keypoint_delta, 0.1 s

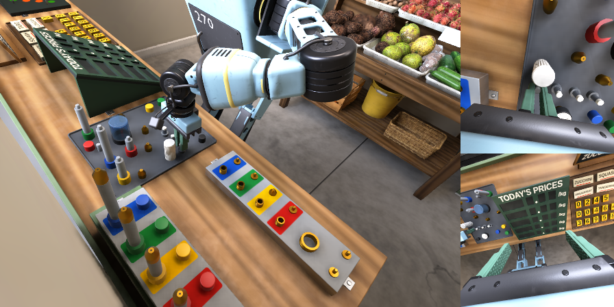R -381 201 837, 0 100 0, -69 0 72, 110. L -72 542 518, 0 100 0, -68 0 73, 11. Base. Camera 575, 9 73 67, 99 -12 0

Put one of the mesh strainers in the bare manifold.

L501491499503499497497499504 B500500500
